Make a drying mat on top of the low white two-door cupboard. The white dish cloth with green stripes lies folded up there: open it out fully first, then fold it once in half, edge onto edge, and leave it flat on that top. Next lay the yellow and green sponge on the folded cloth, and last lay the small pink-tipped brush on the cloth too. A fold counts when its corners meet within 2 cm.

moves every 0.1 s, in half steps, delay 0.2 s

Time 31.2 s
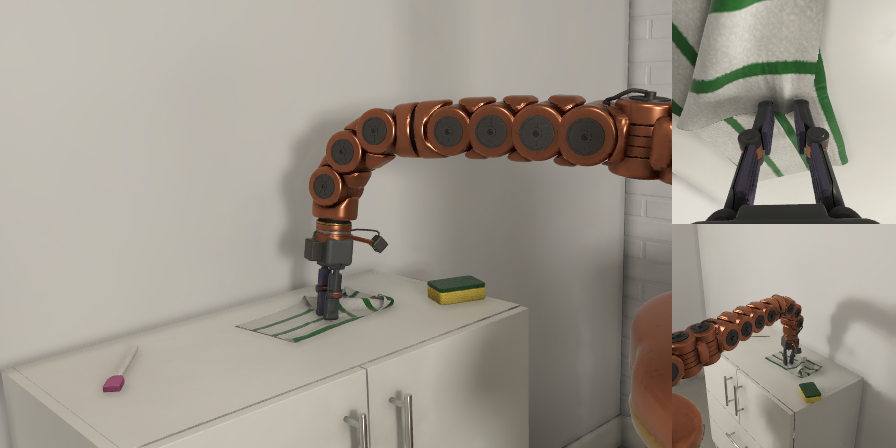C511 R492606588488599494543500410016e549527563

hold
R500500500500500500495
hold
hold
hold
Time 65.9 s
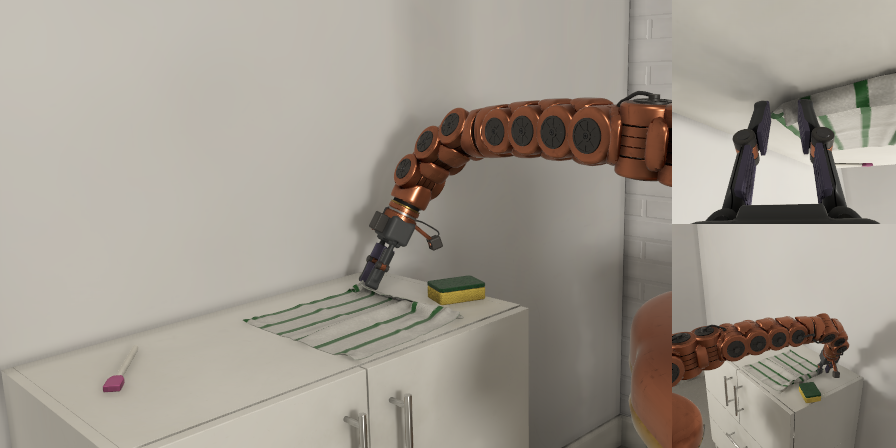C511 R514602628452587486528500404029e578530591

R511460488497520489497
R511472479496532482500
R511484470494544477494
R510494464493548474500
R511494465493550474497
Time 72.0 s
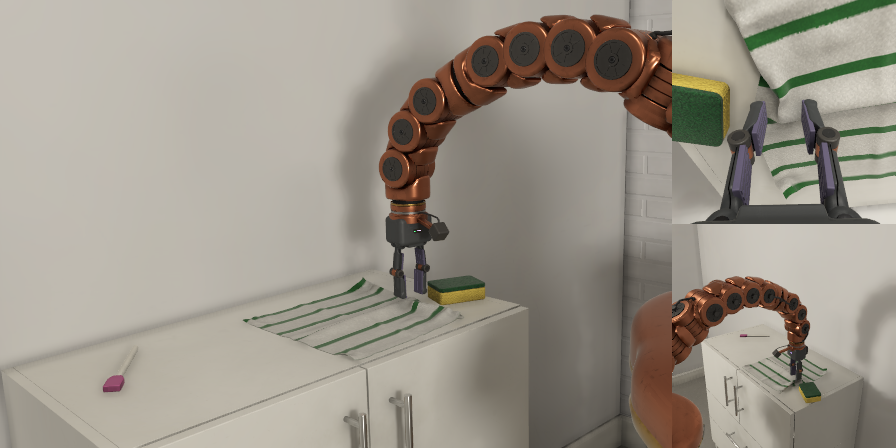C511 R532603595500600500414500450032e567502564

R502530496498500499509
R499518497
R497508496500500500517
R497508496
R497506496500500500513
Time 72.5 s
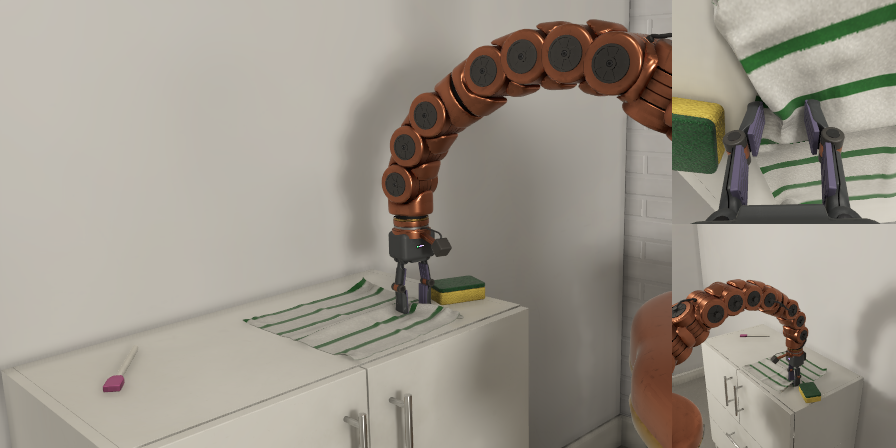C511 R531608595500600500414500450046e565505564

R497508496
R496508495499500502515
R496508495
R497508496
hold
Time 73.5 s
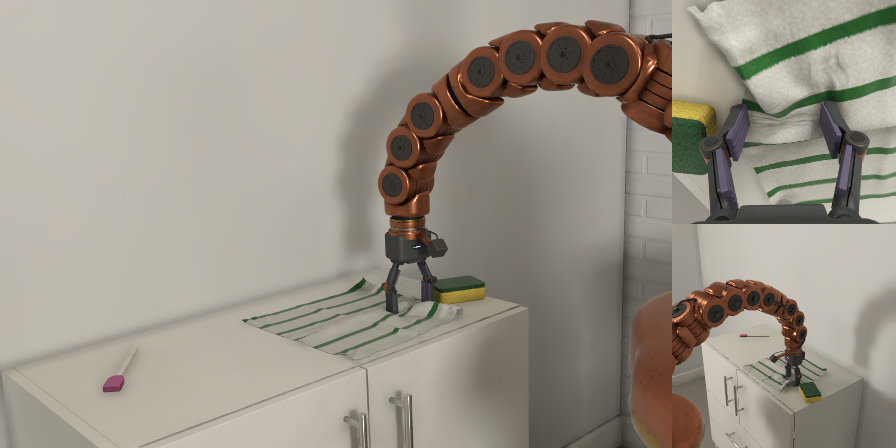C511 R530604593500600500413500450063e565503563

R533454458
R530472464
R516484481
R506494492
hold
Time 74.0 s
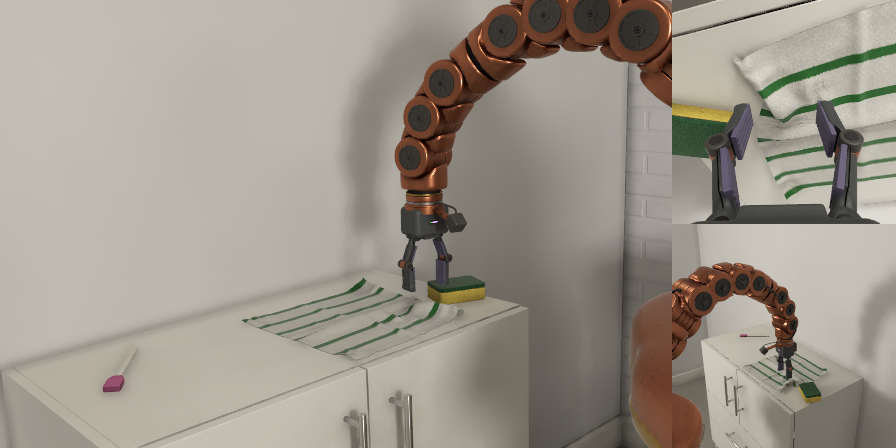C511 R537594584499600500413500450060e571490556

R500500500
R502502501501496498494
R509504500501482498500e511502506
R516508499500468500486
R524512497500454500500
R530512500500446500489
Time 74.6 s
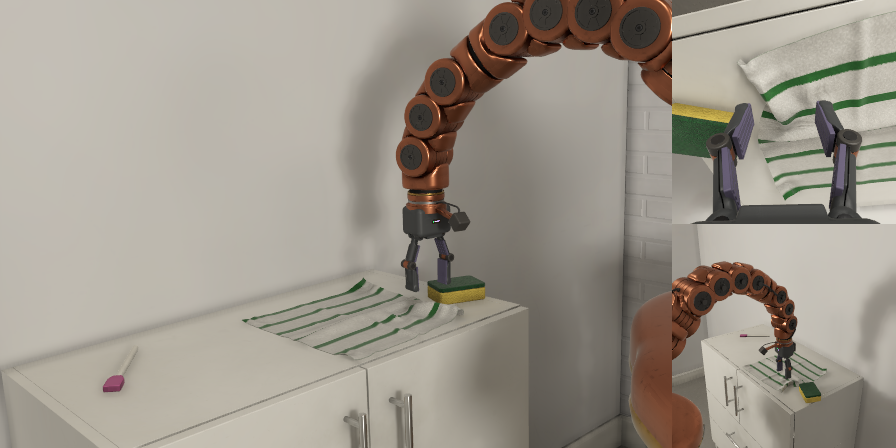C511 R538595584500600500418500443052e573491557

R530512500500444500500
R530514500500444500487
R526516498500446500500
R522516500500450500494
R515520501501466498500
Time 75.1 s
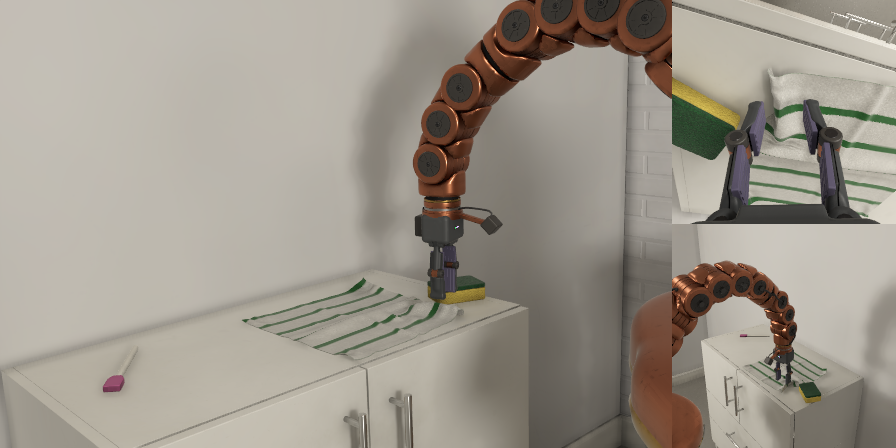C511 R546598583500600500455500411031e579491559

R511526501501484498500
R507532499
R503530499500500500472
R500518500
R500506500
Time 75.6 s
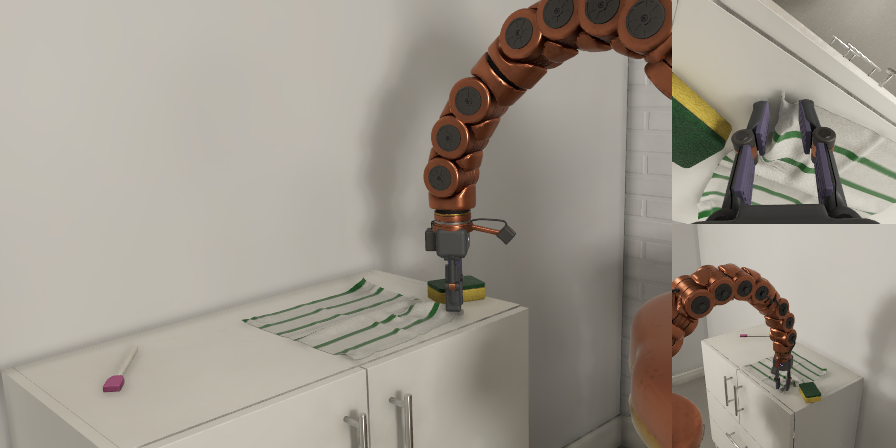C511 R549605583500600500475500403027e578496561

hold
hold
hold
hold
hold
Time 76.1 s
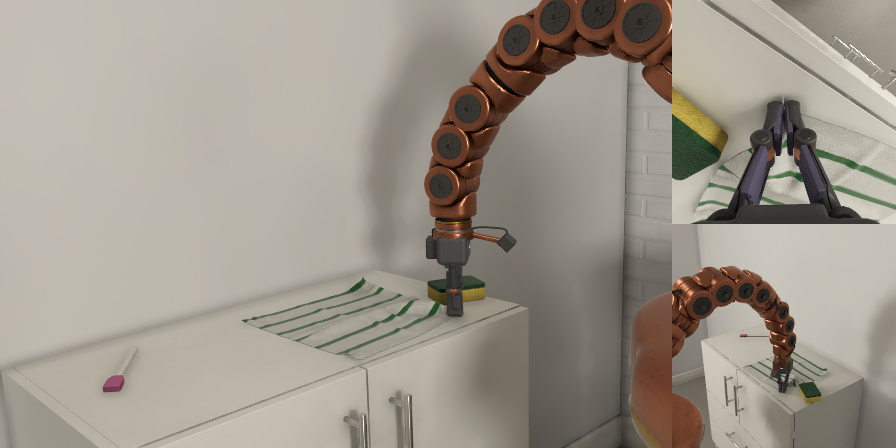C511 R549607583500600500474500403003e578496561

R500496500500498500500
R505480498500492500500
R513464498500486500500
R515458497500484500500
R513464498498486499500
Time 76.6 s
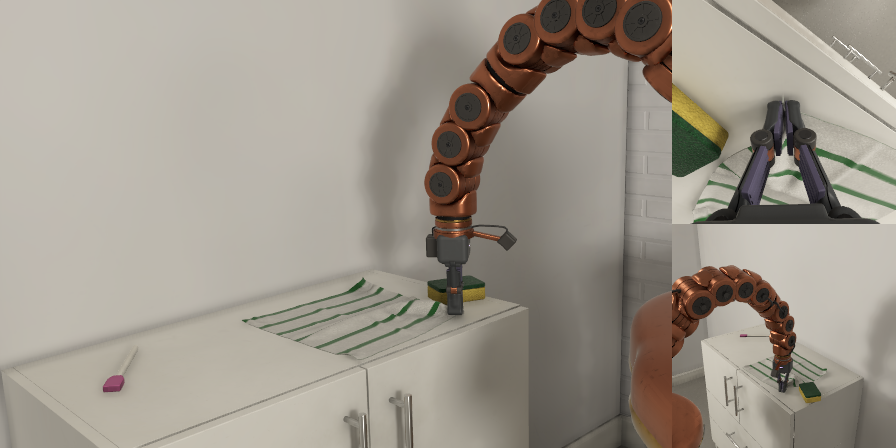C511 R550603583500600501480501402002e580493560

R508480497
R504494497498496499500
R501500498
hold
hold
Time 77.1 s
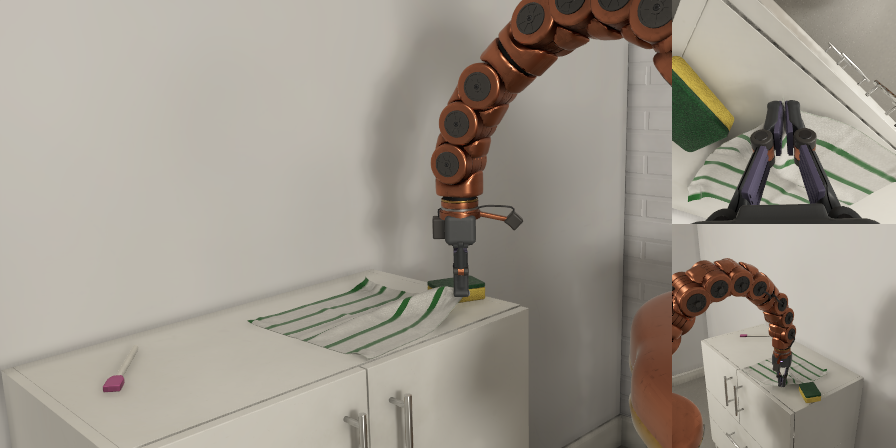C511 R551598583500600500487500401002e583489560

R504512502
R504526505
R504532505
R504532505
R506530505
R504528505
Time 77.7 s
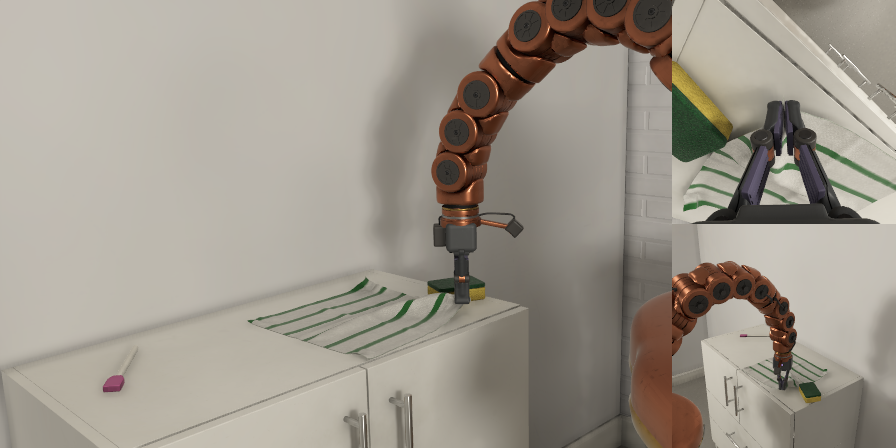C511 R552603583500600500487500401002e582493562

R504516502
hold
R499504502
hold
R500504500
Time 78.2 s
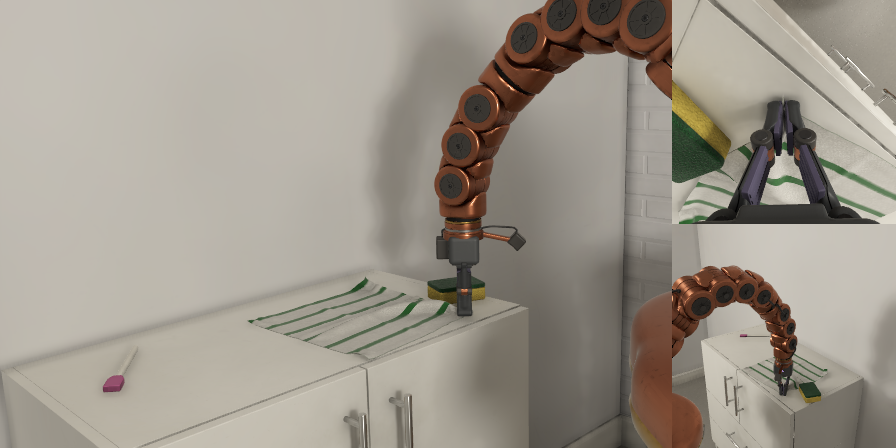C511 R553607584500600500487500401002e582496563

R500504500500500500512
hold
hold
hold
R499504497500500500516
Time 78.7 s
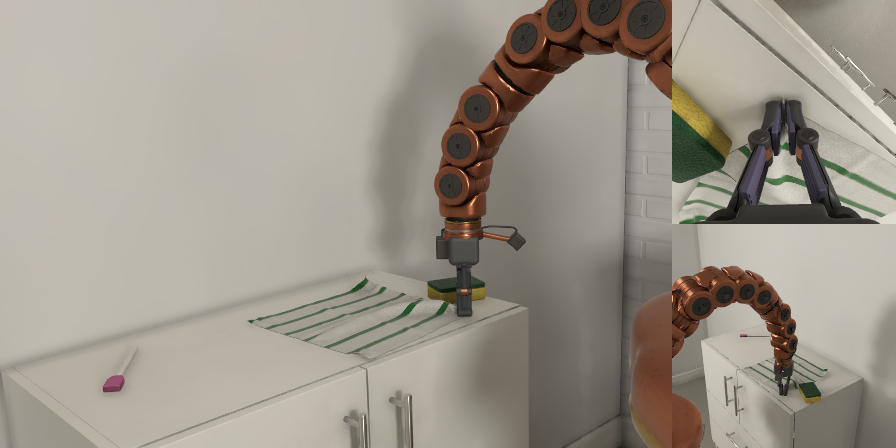C511 R553607584500600500487500401012e582496563

hold
hold
hold
hold
hold
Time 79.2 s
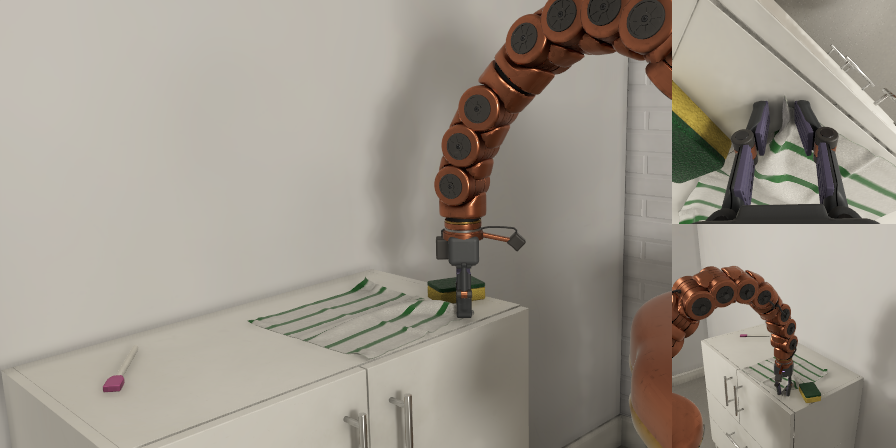C511 R553608584500600500487500401029e582496563

R500498500501500498503
R496474498
R487450500500500500508
R457442500
R425452502500498500510
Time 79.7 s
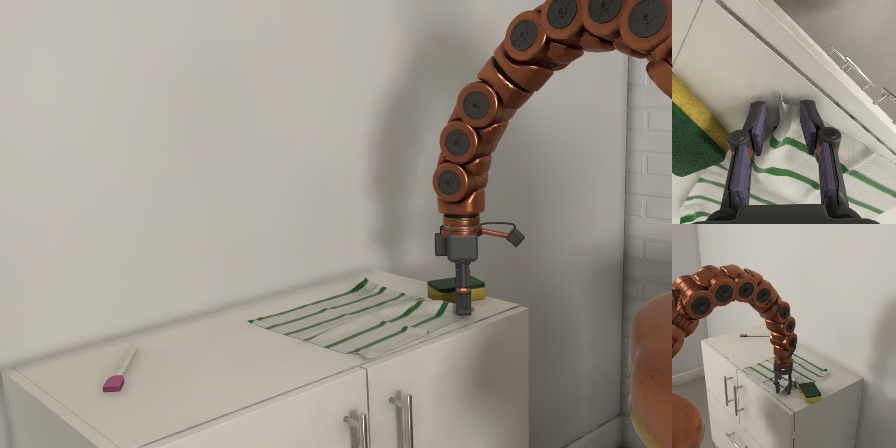C511 R552602584500600500487500401037e582492561

R400462502500496500500
R389470501500496500513
R379482503501496507500
R376496501501496512516
R377508502501498519500
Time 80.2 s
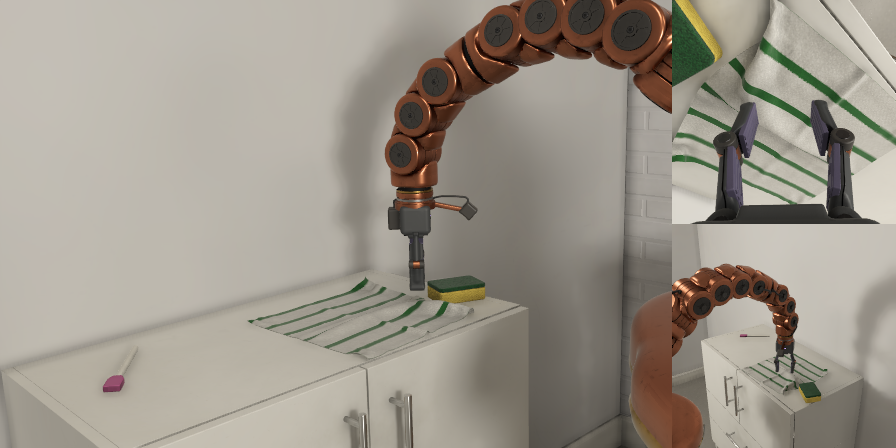C511 R526593585499600500490500401057e566494556

R377520503503498524515
R381522504504498527500
R388524503503498524511e456568484
R411518501503500520500
R438514502502500514500
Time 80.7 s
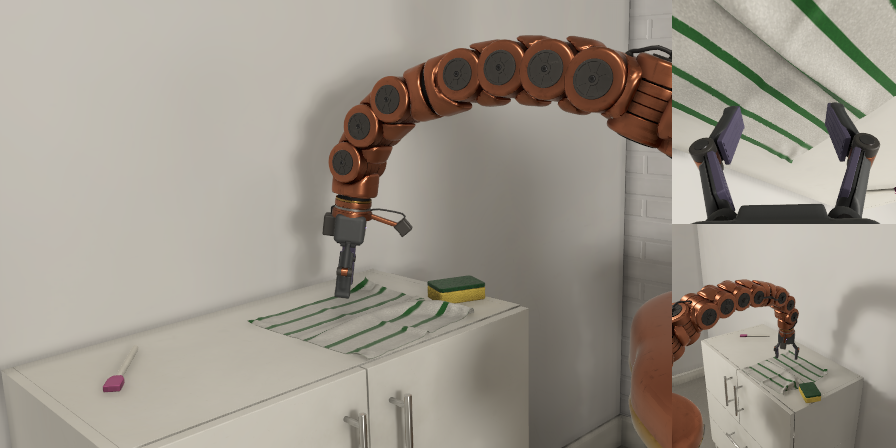C511 R492597586480598501492500400081e550510553

R470506502502500510500
hold
hold
hold
R502520501
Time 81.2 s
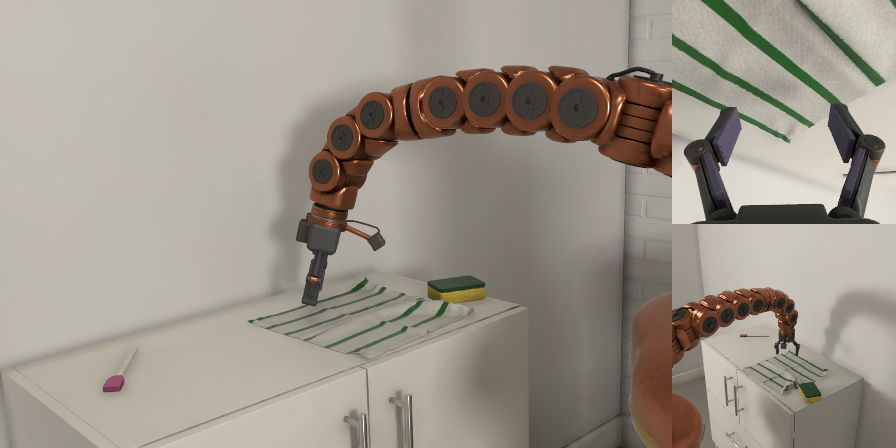C511 R486598586475597502492500400080e547516552

R502538501
R500542500
R499530502
R499526502
R500524500
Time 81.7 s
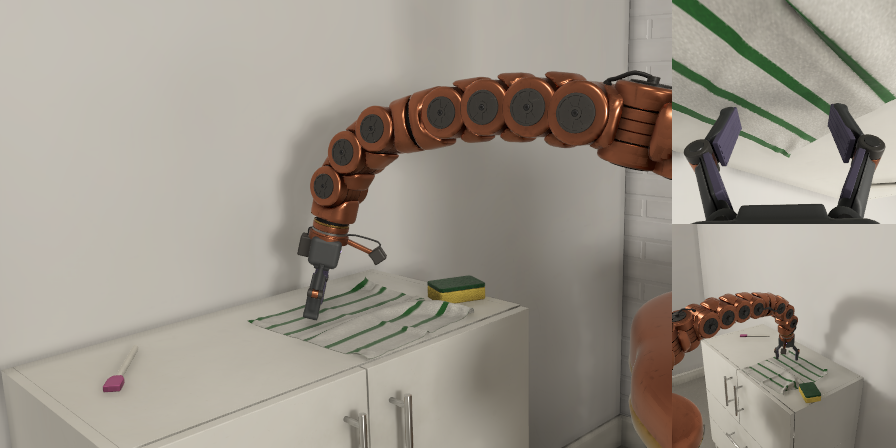C511 R486606586474597502492500400080e546521552

R501516498
hold
R503504499500500500497
R503504499498500499496
R502504501498500499509
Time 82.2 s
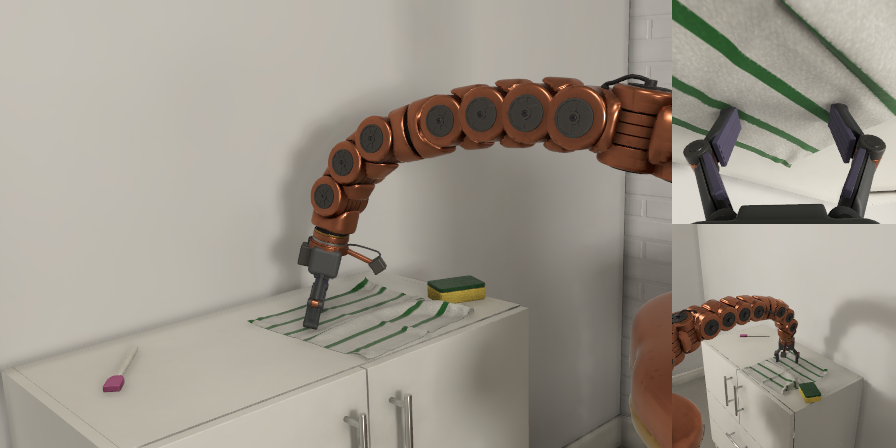C511 R486609586474597503492501400081e546522553

hold
hold
hold
R481504501500502500500
R461504502499506502500
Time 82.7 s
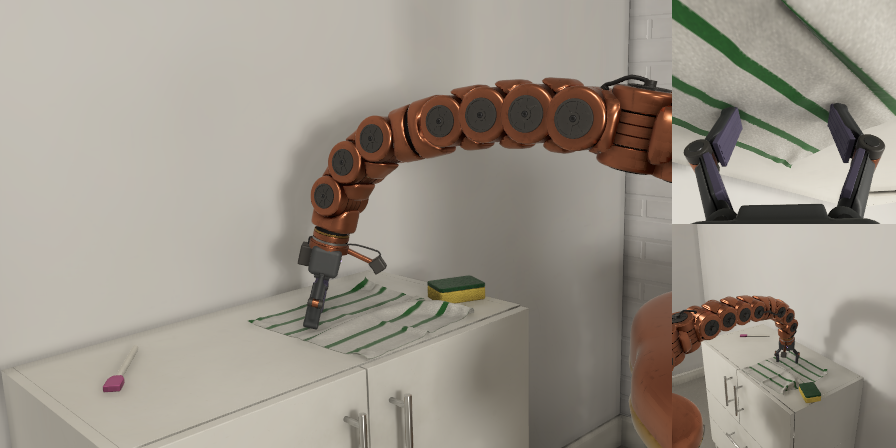C511 R486609586474597502492500400080e546523553

R450504501499506502500
R449500503501506503500
R462490500501504503500e482540504
R479476498499504502496
R505462503499504502500
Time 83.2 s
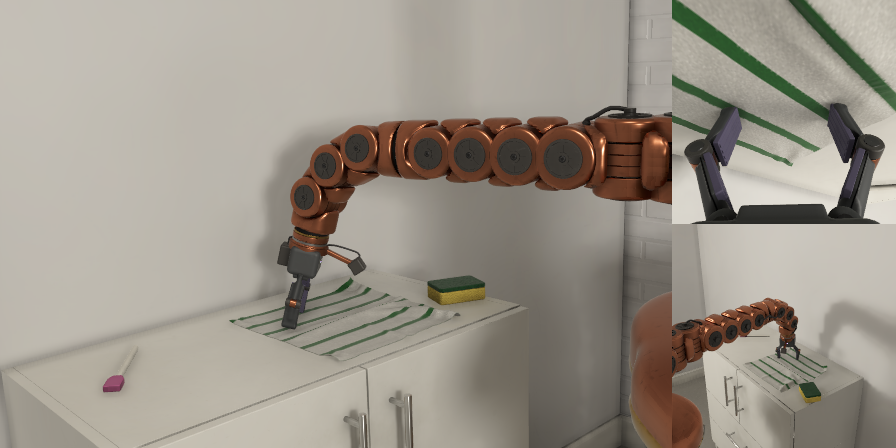C511 R475609587474597504487501401080e540536552

R531464500499504497486
R563470501497508494500e526422489
R581480499497510489482e532426490
R597486496496512487500e542428497
R606484501496514487483
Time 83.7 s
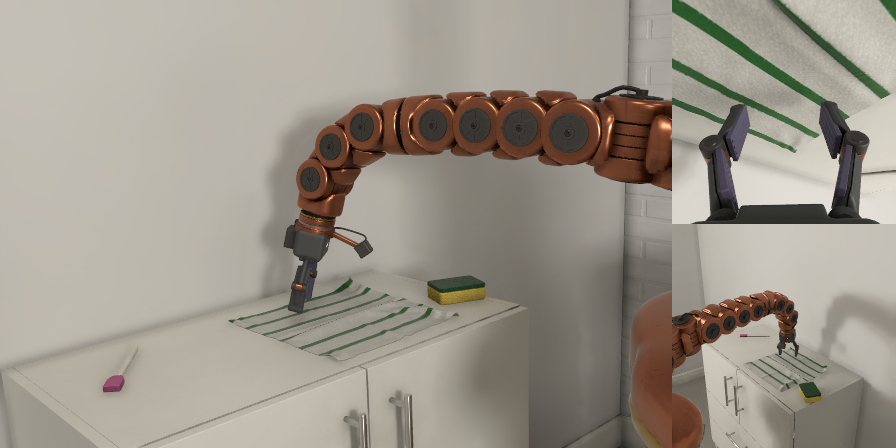C511 R486601587477597504481499402061e545520551

R610484496497514485500
R613484500497514485482
R614484498495514484500
R614482501495516484484
R609482503497514485500
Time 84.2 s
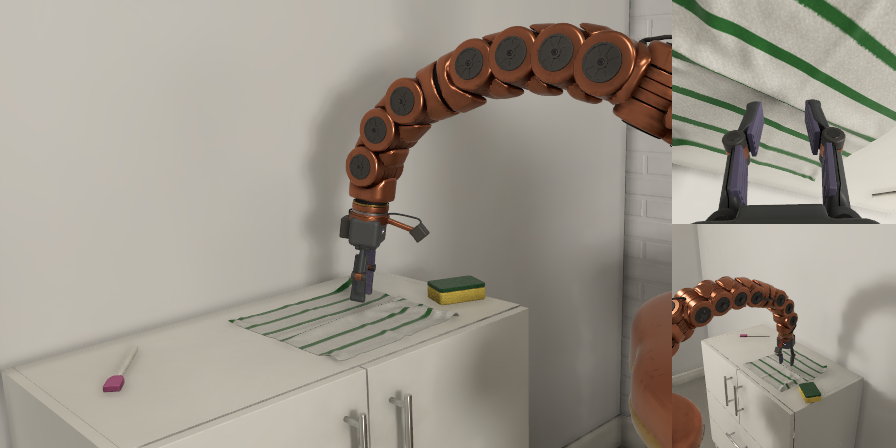C511 R514597586488599502469499405033e561501554

R603486502497514485491
R582488502496512487500
R560492502497508489500
R532496503
R514498503
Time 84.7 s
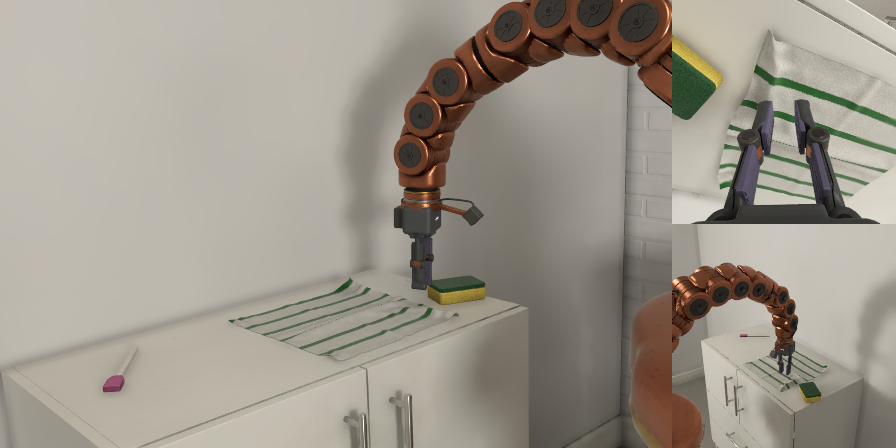C511 R538593585499600501459500409020e575491558

hold
hold
R500502500498504499495
R506514497500514500500
R513528493500524500493
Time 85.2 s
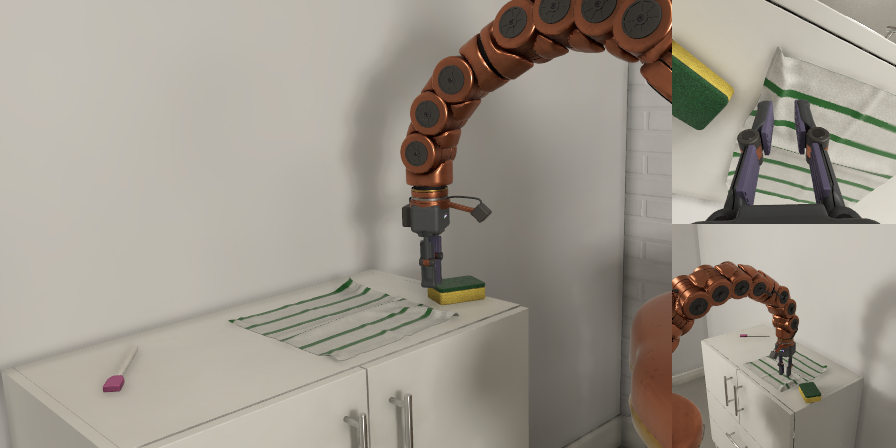C511 R539593585500600500458500409019e576491559

R514534491500524500500
R510536494500518500500
R506534497500510500500
R505534498
R503532499
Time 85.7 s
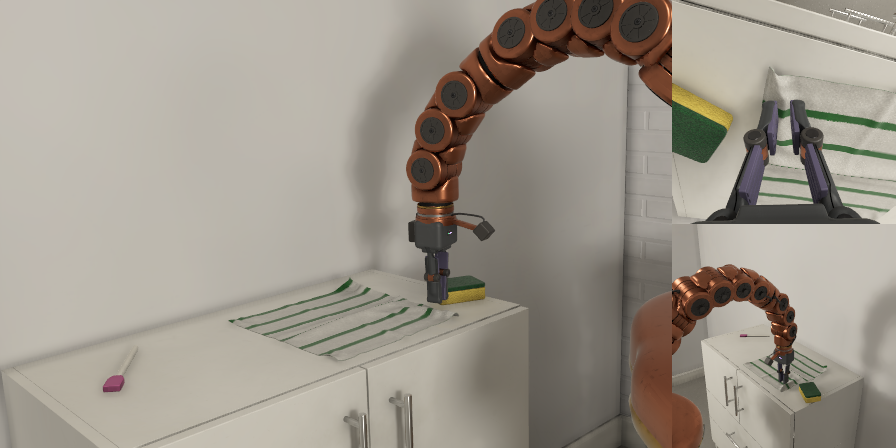C511 R542602584500600500443500418012e575495560

R500530500500500500505
R500518500
R500506500
hold
R500504500500500500504
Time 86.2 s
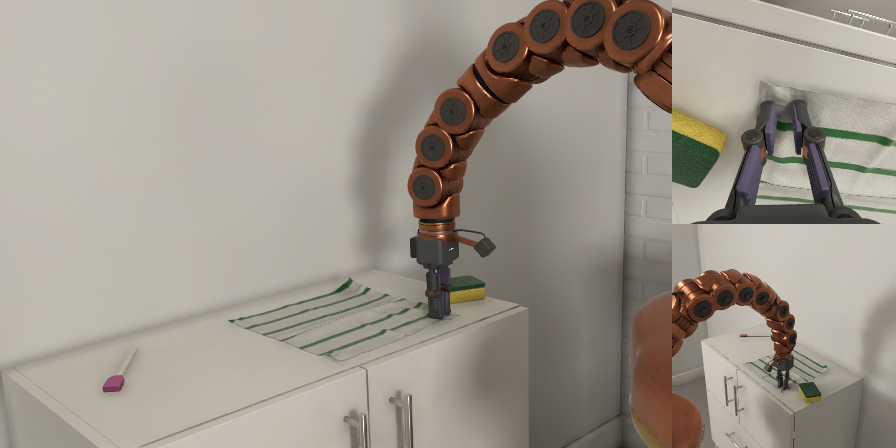C511 R542607583501600500443500418016e574499561

hold
R500504500500500500506
hold
hold
hold
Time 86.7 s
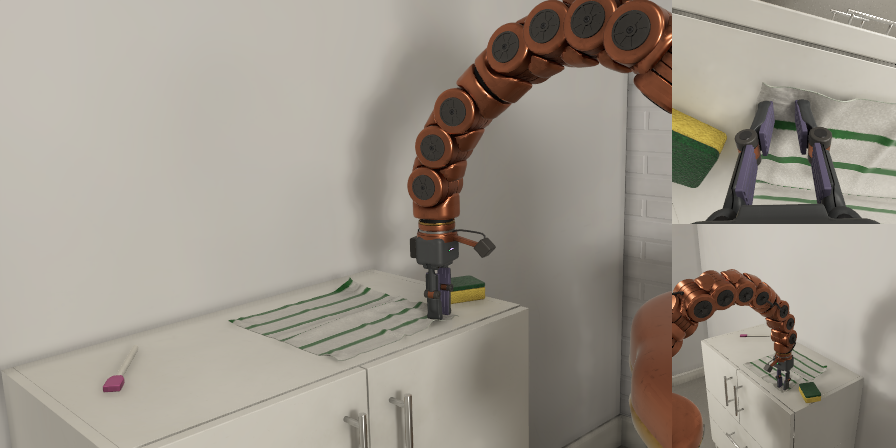C511 R542607583501600500443500418024e574499561

R500504500502500501504
hold
R502504501500500500506
hold
hold
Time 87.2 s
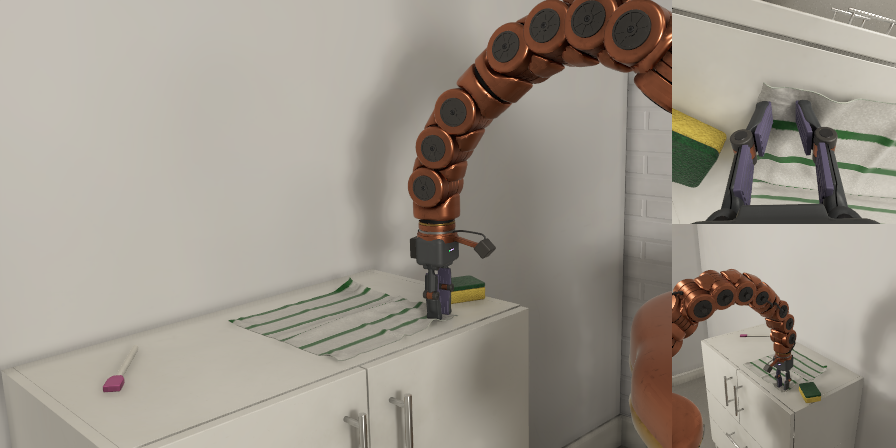C511 R542607583500600500443500418031e574499560

hold
R500500500
R499478502
R495454506500500500497
R481448524503510504500
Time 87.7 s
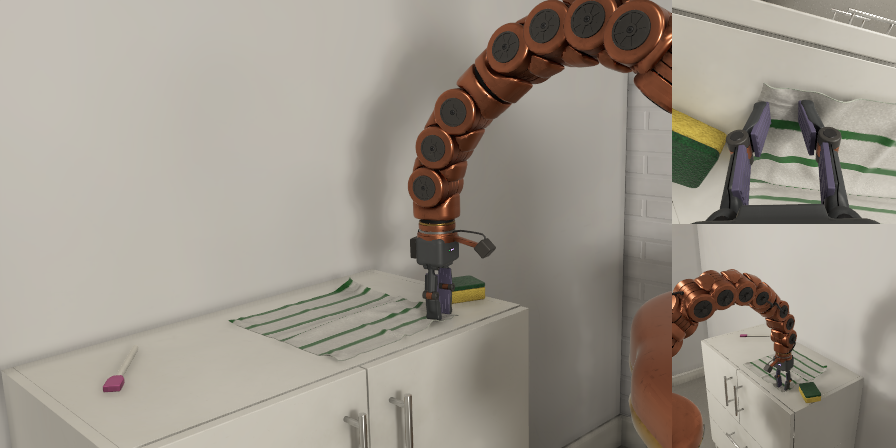C511 R542606584501600500443500418034e574498560

R464460544508524506500
R444476564512534508500
R434488574513538509500
R430492583515540510500e454546506
R428490582515542510500
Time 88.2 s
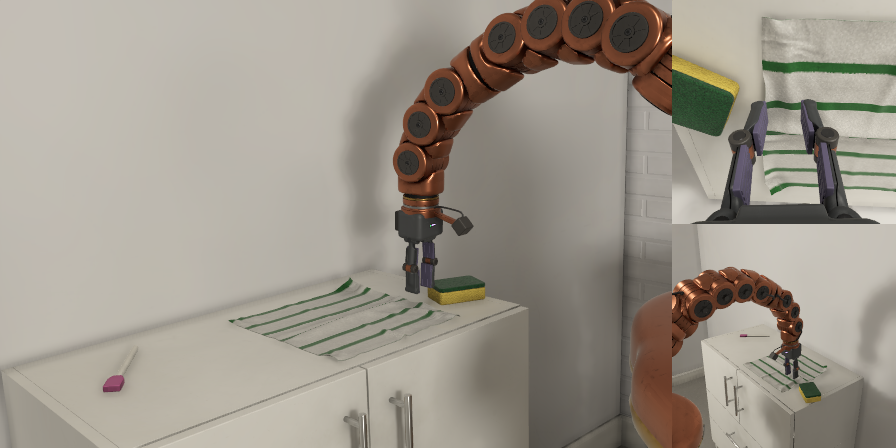C511 R529596599495600509424502436032e570497561

R430492583516542508500
R432492584518540509500e448554513
R441494571515534510500e466546523
R454498557512530508500e474548525
R459496549512524508500e476552519
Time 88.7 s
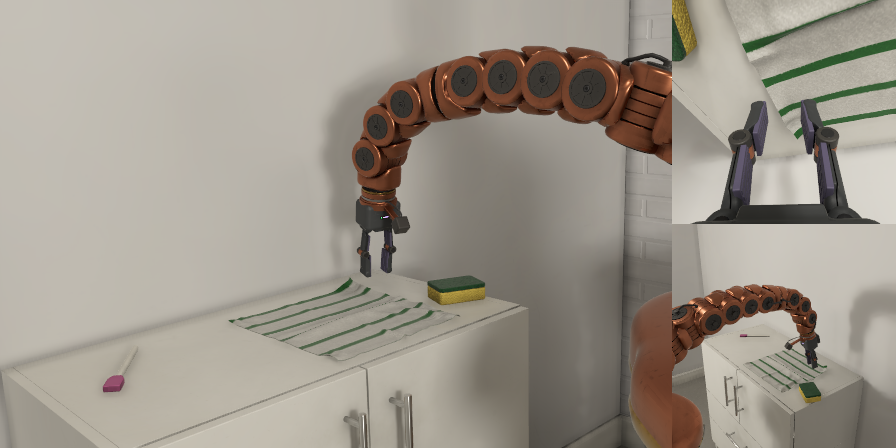C511 R512594619494597522406502466032e557512564

R465496541508520506500e483558516
R478500529506514505500e484552510
R488500514e490526502
R495500504502502501500e499510502
R501496503e502498501
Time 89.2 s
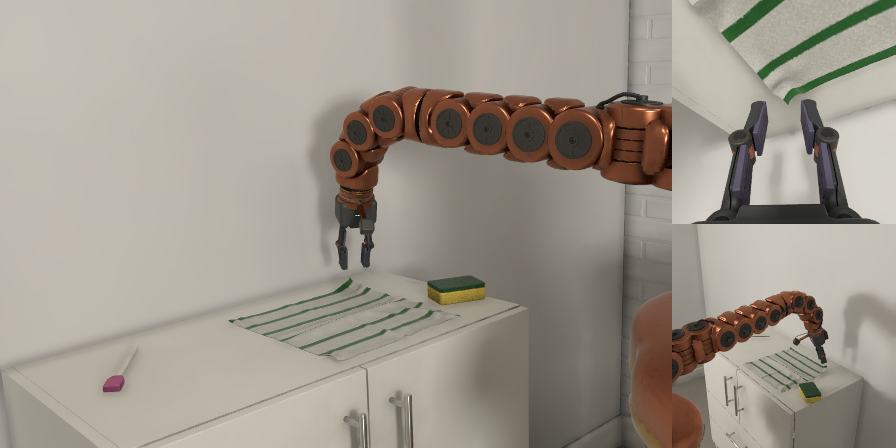C511 R506594626494596528402500478032e552526567

hold
R501500498
R502502501502500501487
R501510498506502501500
R498518495510504503477
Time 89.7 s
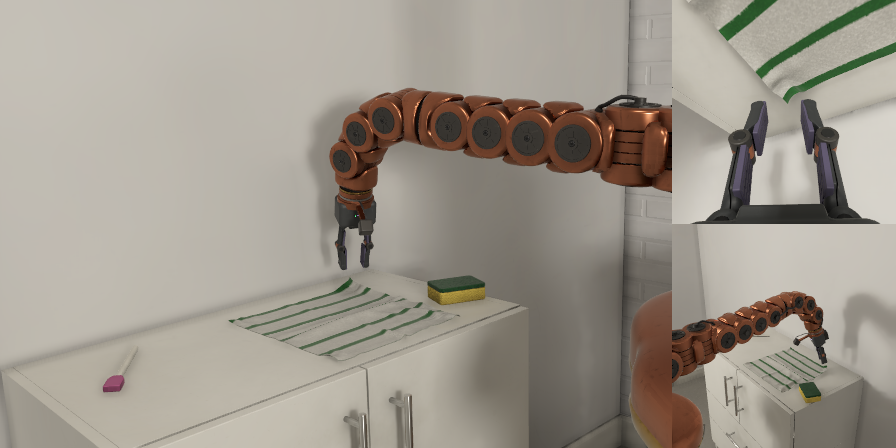C511 R506594627494596528402500479030e552525568

R500528491512504502500
R501530494512504502485
R501534503510502503500
R501536512
R500528527
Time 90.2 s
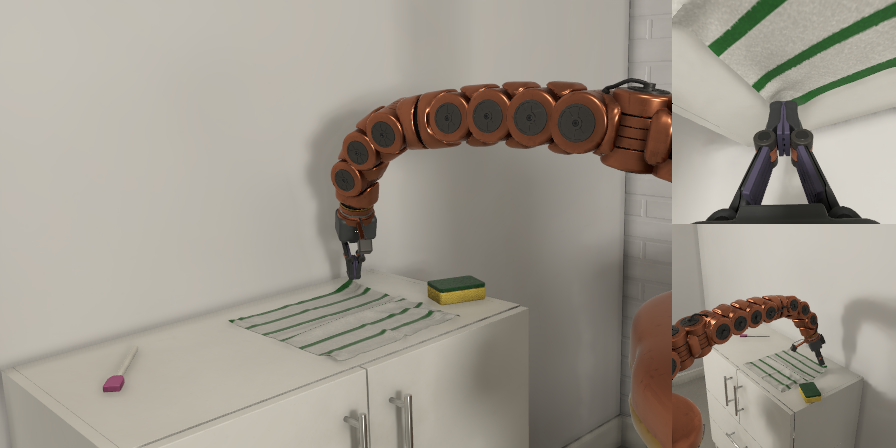C511 R506601626493592538402500482000e551523563

R499518538
R499518536
R498514530
R501506516
hold
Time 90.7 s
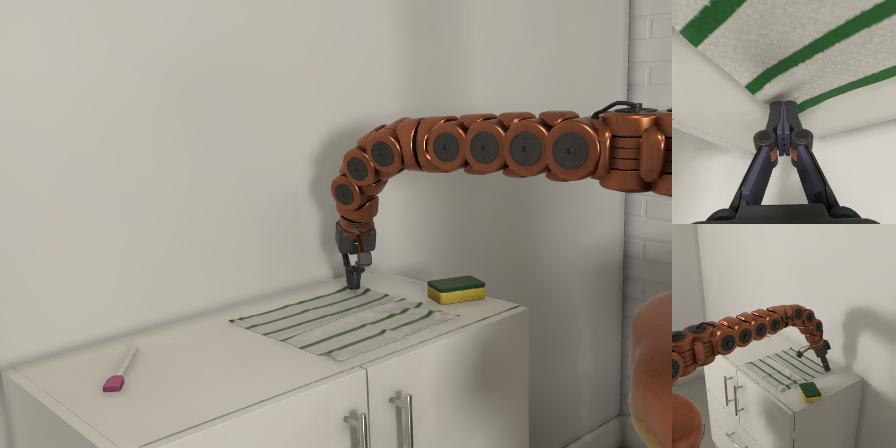C511 R505607634493592538402500482000e551536569

hold
R501492498500502500515
R500480496500502500528
R499474488
R499478484
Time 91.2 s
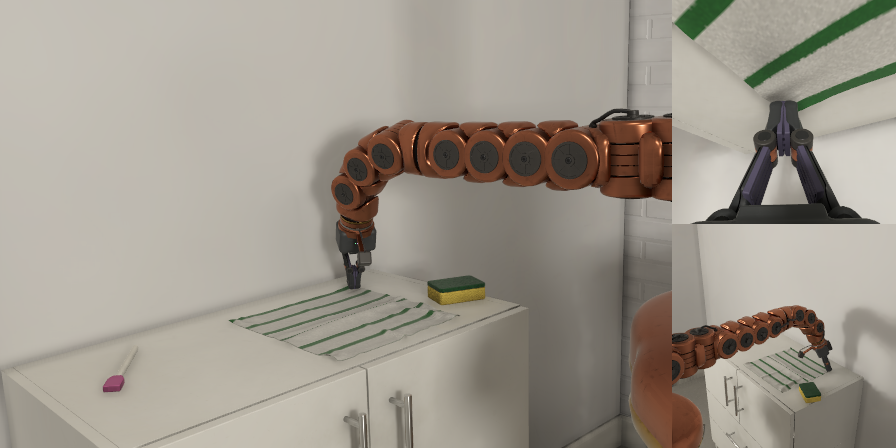C511 R505605634493592538402500483003e551535569

R502490488
hold
hold
hold
R494508503
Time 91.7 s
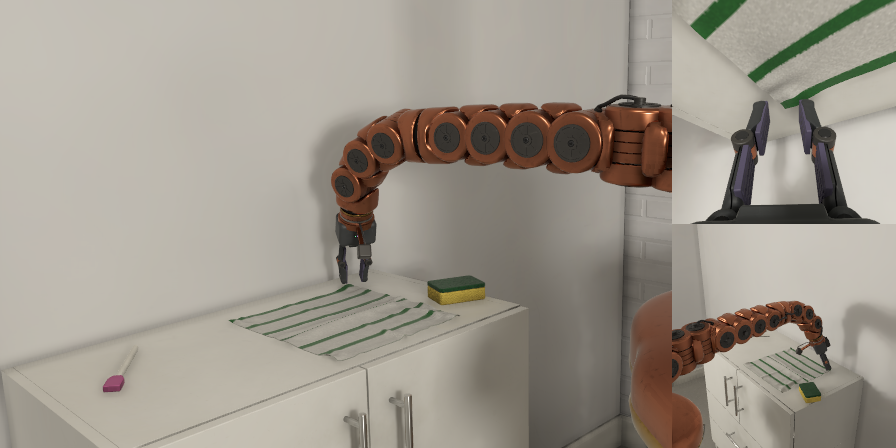C511 R506602632493592538402500483028e551530567

R488518505
R491524504
R498524499
R500510500
hold
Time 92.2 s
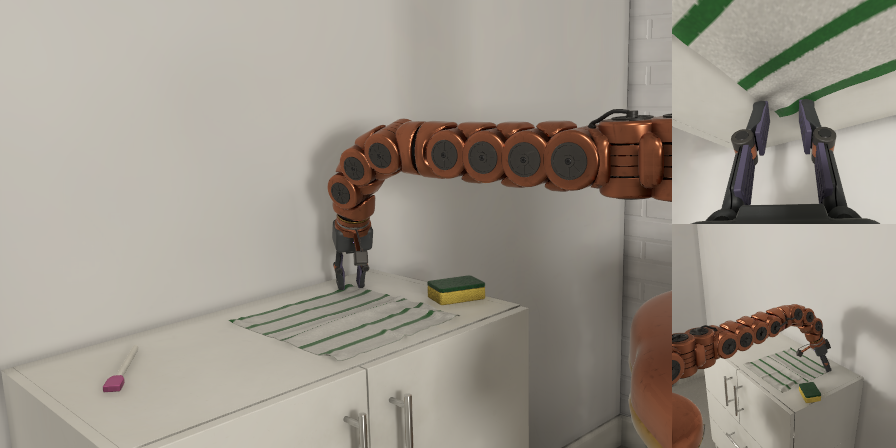C511 R504606633493592538402500483028e550537568

R500504500500500500490
R500504500500500500490
R500504500500500500490
R500504500500500500490
R500504500500500500491
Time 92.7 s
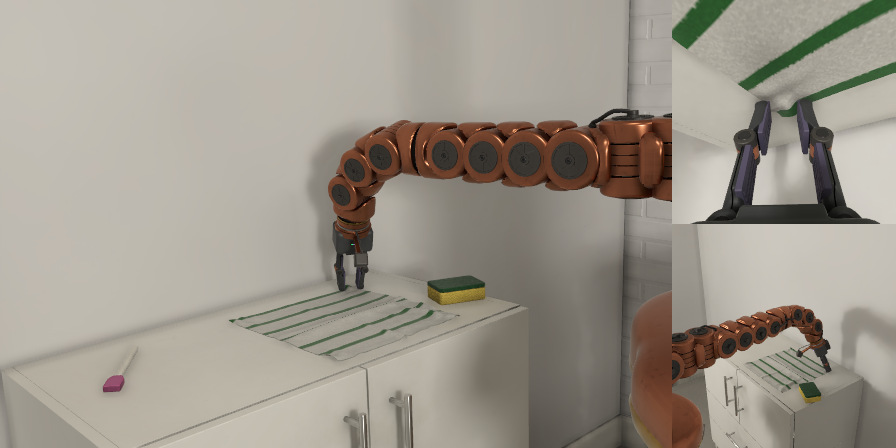C511 R504606633493592538402500483019e550536568

R500504500500498500493
R500504500500498500494
R500504500500500500500
hold
hold
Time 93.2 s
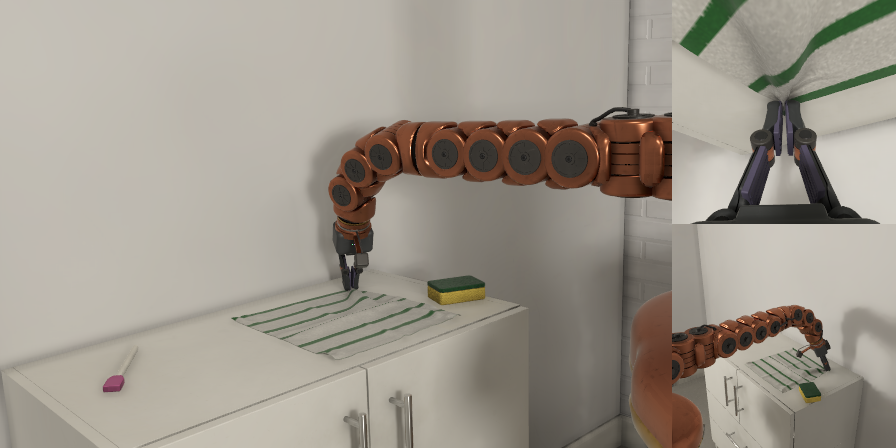C511 R504607632493592538402500482002e550536568

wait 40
R500502500
R501490498
R500478496
R499470493
R501476494
R502486496
hold
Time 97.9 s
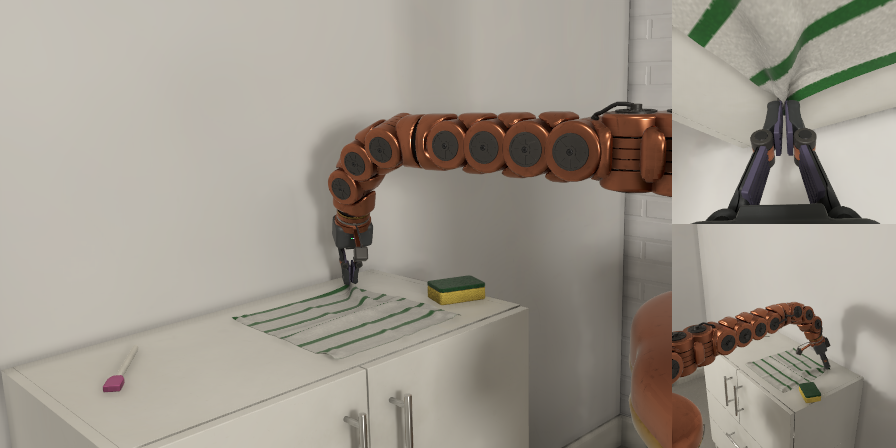C511 R504602631493592538402500482002e550531567

hold
hold
R506480489500494500500e505466487
R511460479502486501500
R513448471504482502500
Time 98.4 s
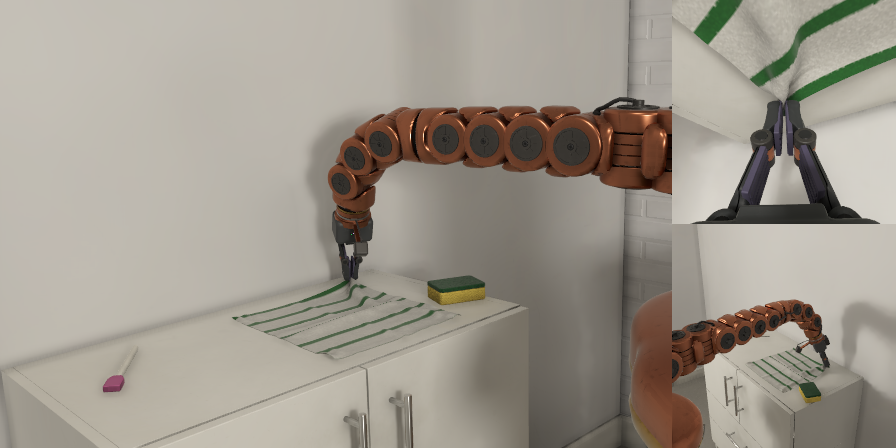C511 R504600631492592538402500480002e550528566

R518456466502480501500
R519458460502480501500
R524458454502480501500
R525462448502478501500
R527468440502476501500
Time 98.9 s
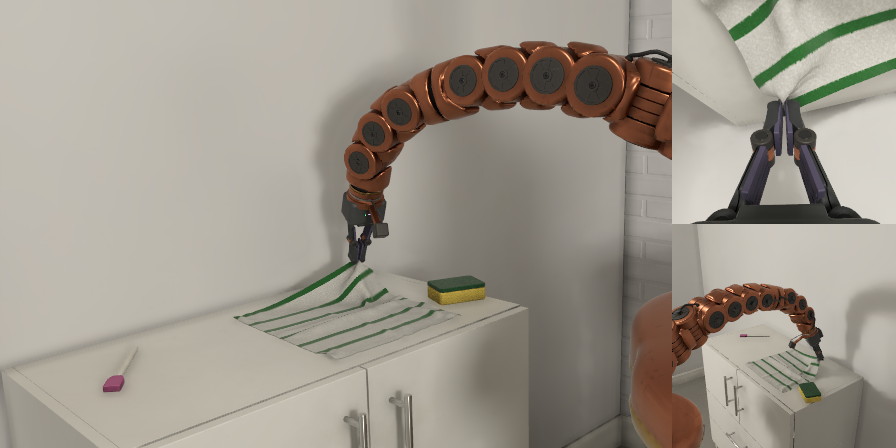C511 R509588621484591539407499463002e559504560

R531478431502476501500
R534488425504474502500
R535504424504474502500
R536518422502472501500
R533532427502472501500
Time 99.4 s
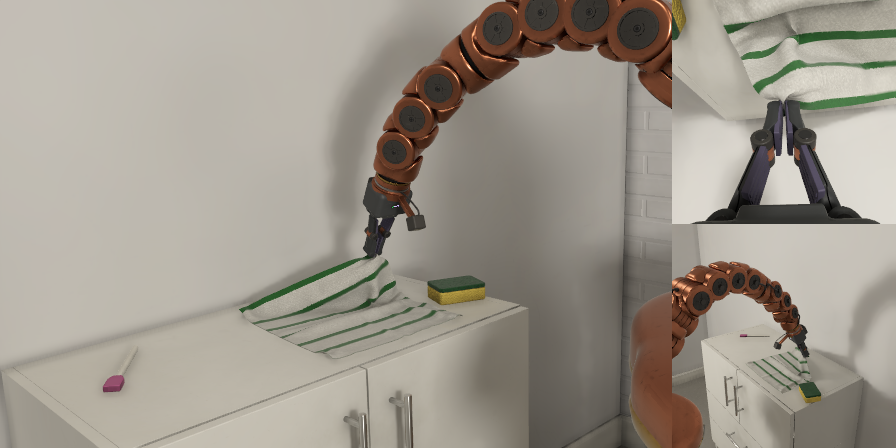C511 R517584602474589538418500443002e569489550

R531546432502472501500
R526560441502470501500
R524568449502472501500
R518566462502476501500
R513554475502480501500
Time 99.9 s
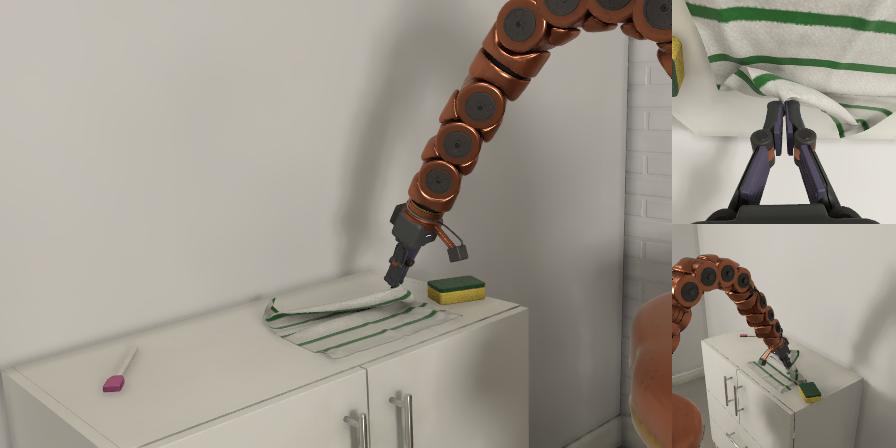C511 R525598584463587532437502423002e573491544

R506530489499488502500
hold
hold
hold
hold
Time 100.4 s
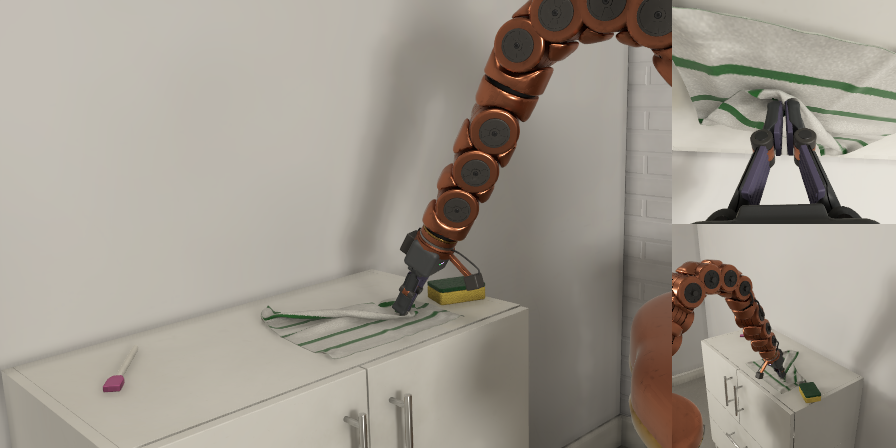C511 R526604581460587530443502418002e573495545

hold
hold
R500498500500500500506
R500498500500500500520
R500498500
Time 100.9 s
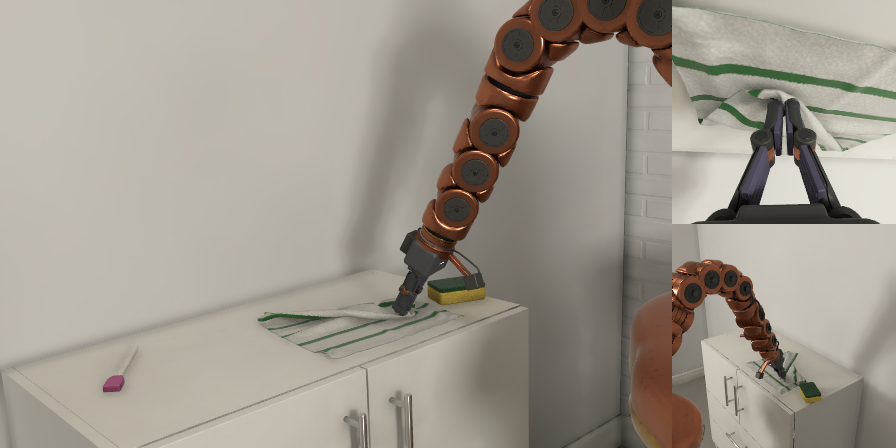C511 R526604581460587530442501418005e573495545

R501496498500500500521
R504488497
R504476497500500500506
R495456497497500496500
R483444498494502490500
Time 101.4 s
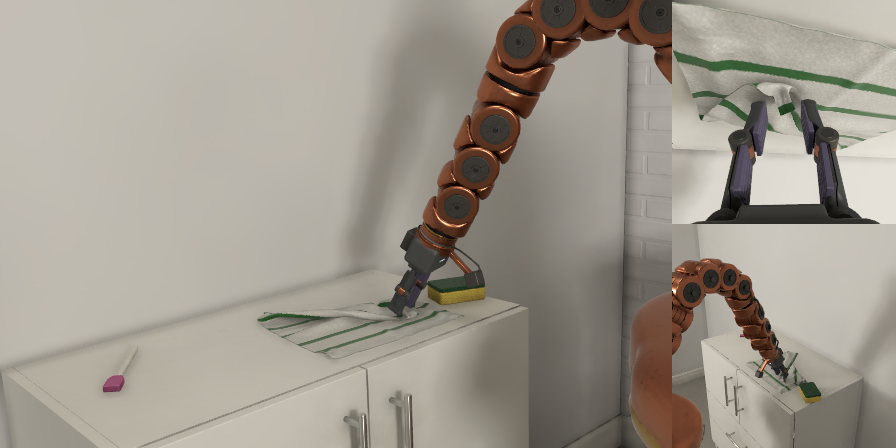C511 R526601581460587530442501418033e574493545

R466456505489502486500
R452476511486502484500
R445490514487502482500
R448490513487504482497
R449488512489504483500e437522495
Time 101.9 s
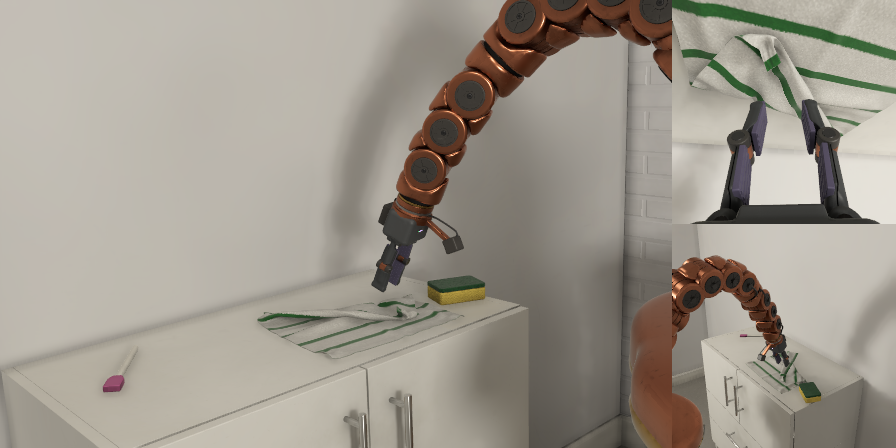C511 R515591583473594520441500419033e573490550

R453492512489502486500
R452492509489502486500
R454492510489502486500e438536502
R452492511492502489500
R448500513
